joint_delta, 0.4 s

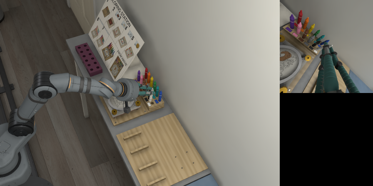R joints -36 53 24 88 37 32 -151, 778 21 1000, 77 11 -63, 63 1 78, 17. Torso joints 610. Base. Camera 296 -811 2295, 27 53 -81, 91 -41 4

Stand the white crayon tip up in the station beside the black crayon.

R487510523504561463417494
